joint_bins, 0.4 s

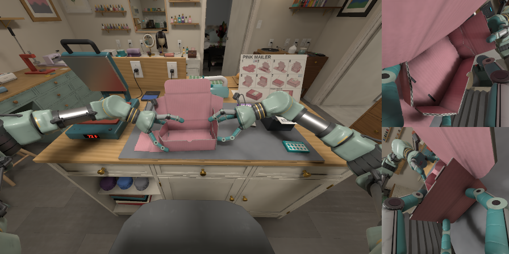R joints 72 50 -66 99 -73 68 -79, 511 -96 964, 3 88 -47, 14 -47 -87, 85, tips 0 -48 147, 45 27 147, -43 28 146. L joints 92 51 -98 101 -56 48 -78, 512 89 933, 7 -84 -53, -6 -54 84, 142, tips 0 75 147, 71 -43 143, -72 -38 144. Torso joints 266. Base. Head 1 41. Camera 109 1 1310, 75 1 -66, 2 -100 0

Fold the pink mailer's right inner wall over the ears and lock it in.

100 124 150 117 161 126 93 96 128 132 126 124 127 127 132 126 127 128 128 128 128 128 128 128 232 128 128 128 129 130 128 128 128 128 128 128 128 128 128 128
